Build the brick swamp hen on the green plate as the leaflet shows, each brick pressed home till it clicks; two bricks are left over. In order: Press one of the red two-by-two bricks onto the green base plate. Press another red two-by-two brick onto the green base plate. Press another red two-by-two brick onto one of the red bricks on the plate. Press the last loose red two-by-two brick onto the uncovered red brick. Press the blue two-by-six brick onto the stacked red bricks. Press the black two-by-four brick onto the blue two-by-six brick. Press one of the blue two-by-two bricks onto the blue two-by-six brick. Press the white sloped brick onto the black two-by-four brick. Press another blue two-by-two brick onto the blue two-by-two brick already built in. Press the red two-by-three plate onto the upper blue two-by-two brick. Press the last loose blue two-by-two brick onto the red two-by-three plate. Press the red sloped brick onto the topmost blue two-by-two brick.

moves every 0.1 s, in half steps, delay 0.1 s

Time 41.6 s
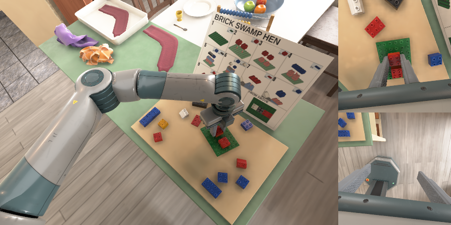C560 R538605196500600500557500418128e576549121 L522669320500600500590500543030e436595323

L499508498
L499506498
L499506498
L499508498
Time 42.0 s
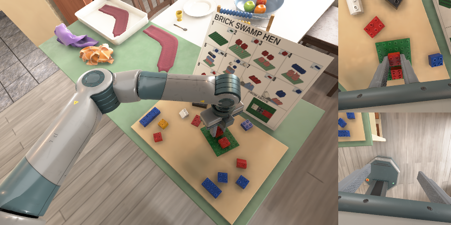C560 R538605196500600500557500418128e576549121 L522670320500600500590500543030e437596323

L499510498
L499514498
L499518498
L499520498
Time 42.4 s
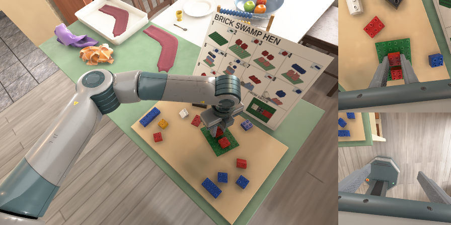C560 R538604196500600500557500418128e576549121 L522671320500600500590500543030e437596322

L499516498
L497508499
hold
L499506498
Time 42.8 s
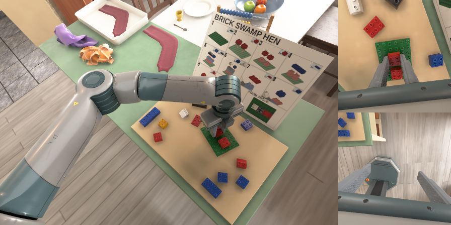C560 R538605196500600500557500418128e576549122 L522671320500600500590500543030e437596322

hold
L499506498500502500500
hold
hold
L499498498
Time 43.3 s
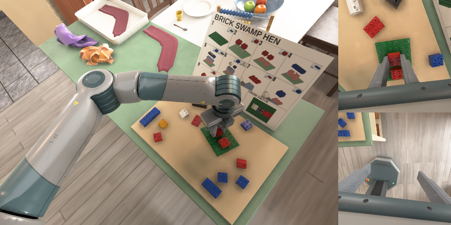C560 R538605196500600500557500418128e576549121 L522671320500600500591500542030e437596322

L499492498
L497492499
hold
L497498499
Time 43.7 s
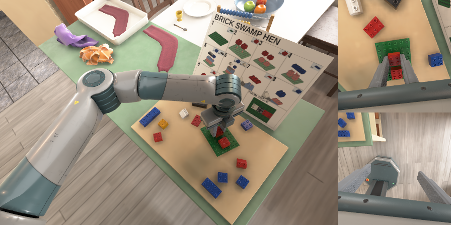C560 R539605197500600500557500418128e576549121 L522670320500600500591500542030e437596322

L499504498
L499508498
L499510498
L499510498
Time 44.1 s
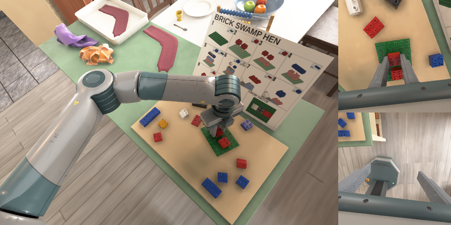C560 R538604196500600500557500418128e576549121 L522671320500600500591500542030e437596322

L497514499
L497516499
L497518499
L497508499500500500500
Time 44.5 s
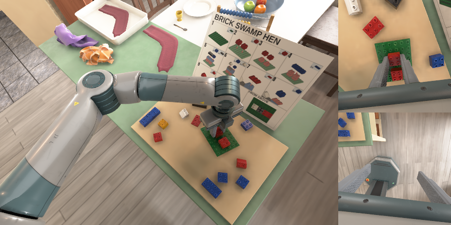C560 R538604196500600500557500418128e576549121 L522672320500600500591500542031e437597322

L497502499
L497500499
hold
hold
hold
